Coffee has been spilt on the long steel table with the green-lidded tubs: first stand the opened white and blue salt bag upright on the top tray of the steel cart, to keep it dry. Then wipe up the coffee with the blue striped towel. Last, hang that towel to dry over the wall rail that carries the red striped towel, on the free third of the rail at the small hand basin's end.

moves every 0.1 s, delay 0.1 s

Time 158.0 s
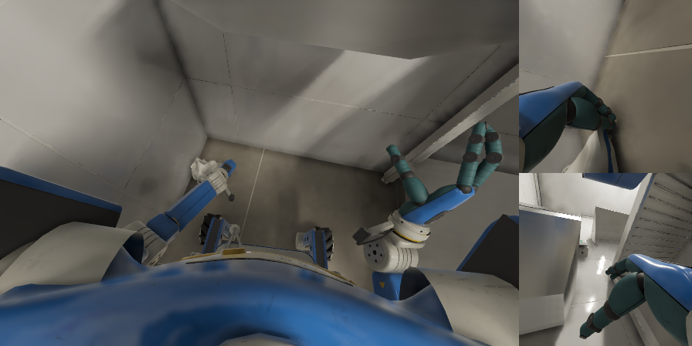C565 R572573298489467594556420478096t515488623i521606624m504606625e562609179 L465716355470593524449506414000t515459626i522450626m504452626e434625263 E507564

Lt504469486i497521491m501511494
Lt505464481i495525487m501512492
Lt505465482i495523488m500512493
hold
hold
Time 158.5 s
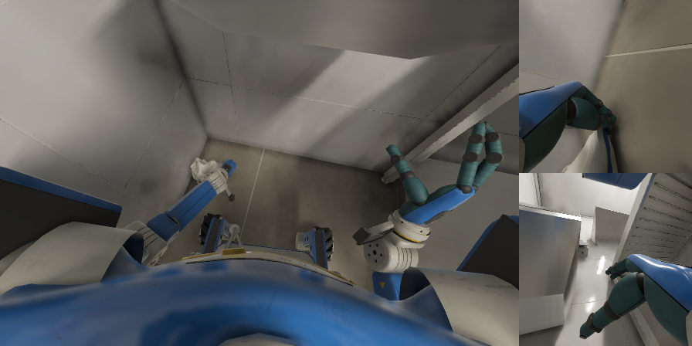C565 R572573298489467594556420478096t515488623i521606624m504606625e562609179 L465716355471593524449506414000t514455625i522452625m505454625e434625263 E507564

hold
L500500500
hold
L499501500
L501501500
L506501498
L511501496
L515502495e506501501
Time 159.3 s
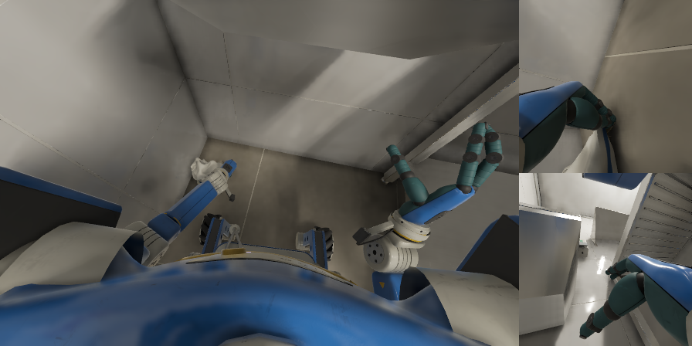C565 R572573298489466594556420478096t515488623i521606624m504606625e562609179 L466716355470592524449506414000t514455625i522453625m505454625e434625264 E507564

L515504495e504499505
L516505495e501498508
L517505493499500499500
L518506493t502502500i500496501m499496500e503499507
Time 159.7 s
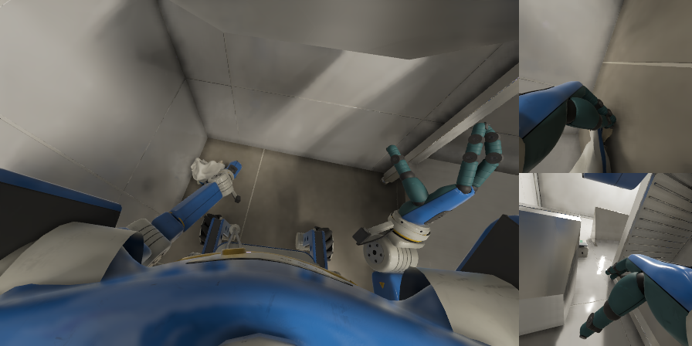C565 R572573298489466594556420478096t515488623i521606624m504606625e562609180 L471716354470592524449506414000t513455625i521454624m505454625e435625265 E507564

L500500500500500500500e500500500
Li500496501
Lt503489496i499503499m500501499
Lt504479492i498512495m501506497
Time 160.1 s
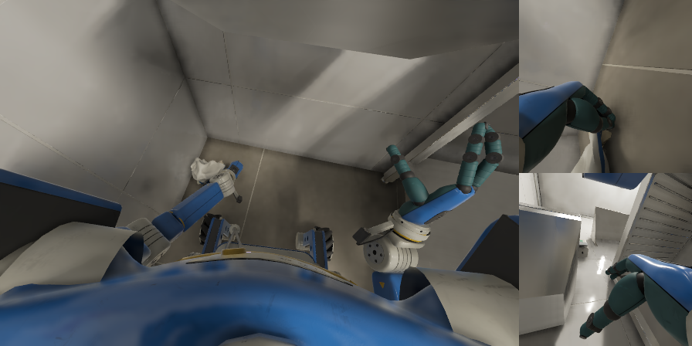C565 R572573298489467594556420478096t515488623i521606624m504606625e562609179 L472716354470592524449506414000t513458625i521451625m504450625e435625265 E507564

Lt504480491i499511495
Lt503485493i500508496m500504497
Lt502490495i500505497m500503498
Li499505498
